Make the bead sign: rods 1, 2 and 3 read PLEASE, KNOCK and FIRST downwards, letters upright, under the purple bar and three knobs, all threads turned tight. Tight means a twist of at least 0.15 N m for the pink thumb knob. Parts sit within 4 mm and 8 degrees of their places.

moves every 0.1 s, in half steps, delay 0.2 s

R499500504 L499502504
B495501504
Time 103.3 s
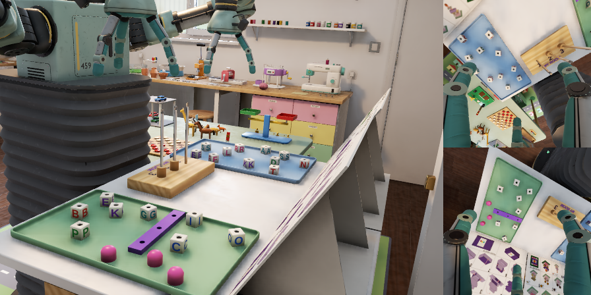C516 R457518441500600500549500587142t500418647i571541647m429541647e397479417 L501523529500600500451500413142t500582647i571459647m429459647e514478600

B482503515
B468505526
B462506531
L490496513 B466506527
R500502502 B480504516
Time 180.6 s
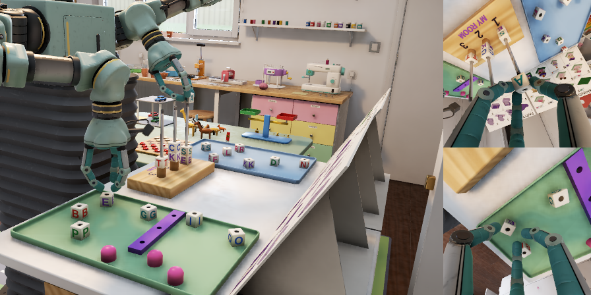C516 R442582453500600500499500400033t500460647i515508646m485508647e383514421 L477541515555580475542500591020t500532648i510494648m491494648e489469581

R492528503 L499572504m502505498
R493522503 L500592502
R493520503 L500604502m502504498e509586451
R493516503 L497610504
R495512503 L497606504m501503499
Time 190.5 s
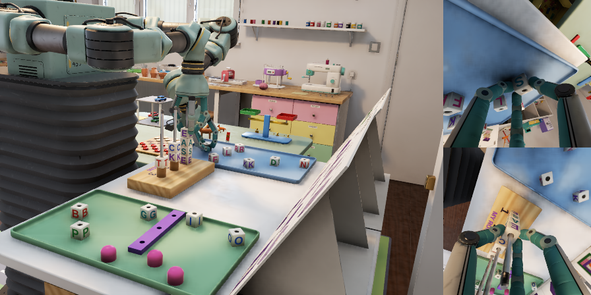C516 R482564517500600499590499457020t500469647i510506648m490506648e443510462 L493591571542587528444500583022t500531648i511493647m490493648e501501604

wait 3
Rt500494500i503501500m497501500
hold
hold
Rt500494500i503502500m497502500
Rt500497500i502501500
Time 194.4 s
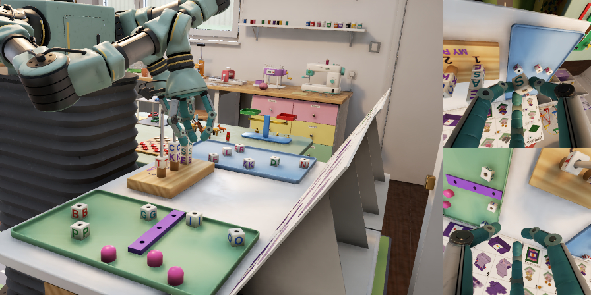C516 R489558464527595485554498584033t500460647i514508647m485508647e421526440 L475560539549587509483500599021t500531648i510493648m490494648e491476579

R542560403494424483500 L448440414500542500500
R540560403497426481500 L452442412500540500500
R540560403497426481500 L456444409498540500500
R540560403499430482500 L465444404498542500500e472502454
R542560401501436482500 L477444394498544500500e482518455
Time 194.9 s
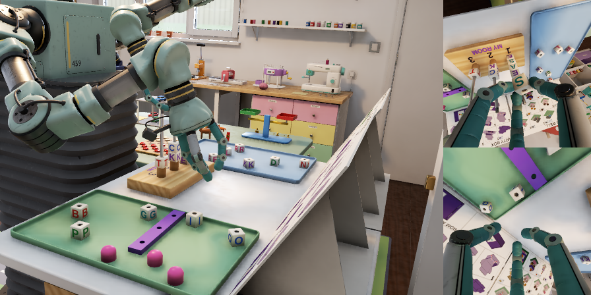C516 R498569444541591499504499600033t500460647i514508647m485508647e413548444 L465548520550587495511499599021t500531648i510493648m490494648e484469569

R542554407502450486500 L492446386500542500500e486534454
R535544424501468490500 L507450378500536500500
R523530451 L516468389500528500500
R513516478499494496500 L516492417
L511512451
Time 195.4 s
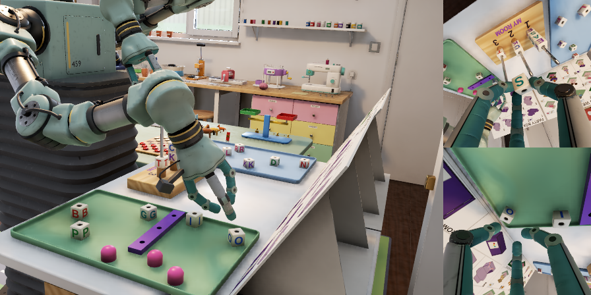C516 R505580426546587516468499595033t500460647i515508647m485508647e416547446 L462537497546587482538499593021t500531648i510493648m490494648e481472563

L505514477
L501510492
hold
L500502502498500500500
L499502504
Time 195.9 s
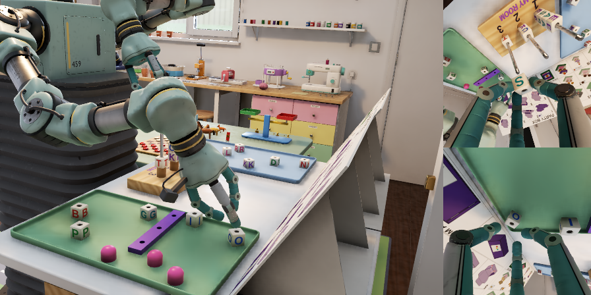C516 R507582424547587516467500594033t500460647i514508647m485508647e418545446 L464538488545587479543499590021t500531648i510493648m490494648e480477558

hold
R499500504 L499506504
R499504504 L497514504
R503510505 L497520504
R505518505500502500500 L497524504500502500500
R507524507 L499526504
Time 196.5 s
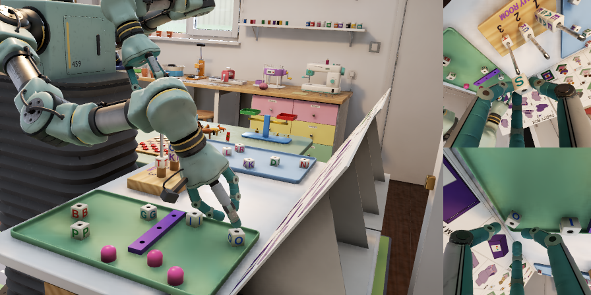C516 R507582424547587516467500594033t500460647i515508647m485508647e418545446 L464539488545587479543500590021t500531648i510493648m490494648e481478558

R507530507 L499528504
R507530507 L499540504
R505528505 L497558504498502498500e499554476
R505524505 L498580502
R503522507 L498598502
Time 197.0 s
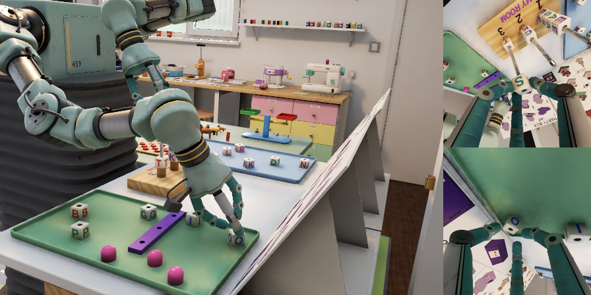C516 R509587424547587516468500595033t500460647i514508647m485508647e419546448 L464545488545587478543500590021t500531648i510493648m490494648e481482557

R503518507 L499608504
R501514506 L497610504
R501510504 L497598504
L497574504500500500500
R497502504 L499548504
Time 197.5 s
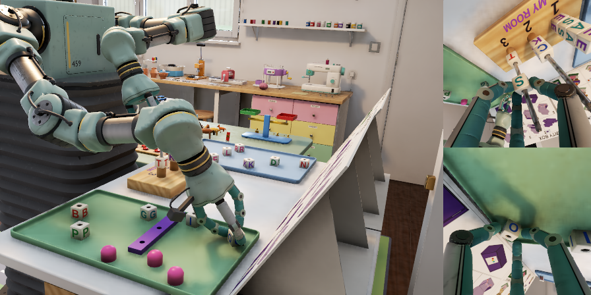C516 R510591425547587516468500595033t500460647i514508647m485508647e420547449 L464564488546586478544500590021t500531648i510493648m490494648e483496554

L499526504
hold
hold
hold
hold
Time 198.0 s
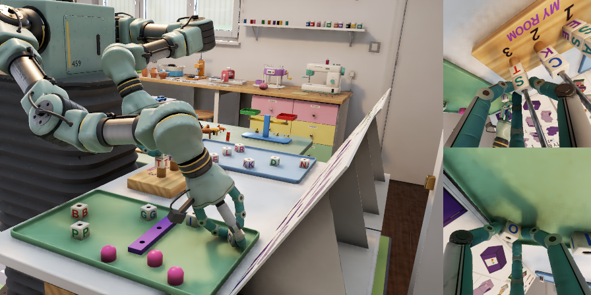C516 R510591425547587516468500595033t500460647i514508647m485508647e421547449 L464572488546586478544500590021t500531648i510493648m490494648e483503553

hold
R497498504
hold
R495496503
hold
hold
R497500504
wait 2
Rt500505501i497498500m503499500
hold
Rt500505500
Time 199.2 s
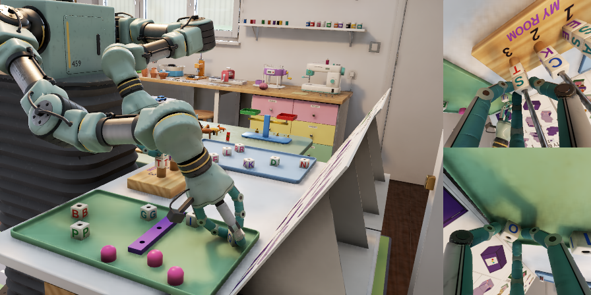C516 R510591424547587516468500595033t500460647i515508647m485508647e420547449 L464572488546586478544500590021t500531648i510493648m490494648e483503553

Rt500506500i497499500m502498500
Rt500506499i497499500m502498500
Rt500506499i497498500m502498500
Rt500507499
Ri498496500m502498500
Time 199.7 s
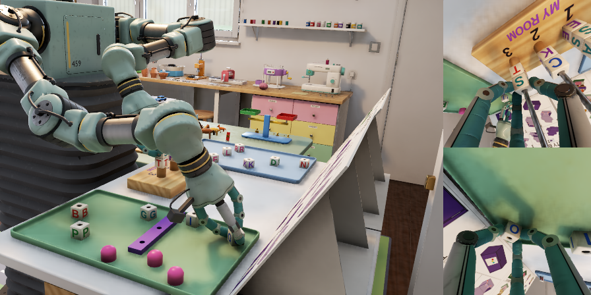C516 R510591424547587516468500595023t500468647i511507647m488507647e421547449 L464572488546586478544500590021t500531648i510493648m490494648e483503553

Rt500507499i498495499m502497500
Rt500508498i498493498
Rt500509497i497493497m502495499
Rt500510497i497493497m503494498
hold
hold
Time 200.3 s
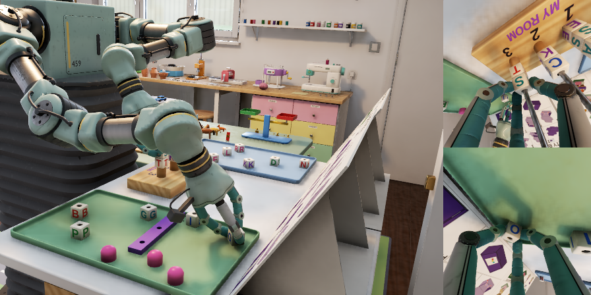C516 R510591424547587516468500595021t500469648i510507648m489507648e421547449 L464572488546586478544500590021t500531648i510493648m490494648e483503553

Lt500505500i503499500m497499500
Lt500504499
hold
Lt500504499i503498500m497498500
Lt500506500
hold
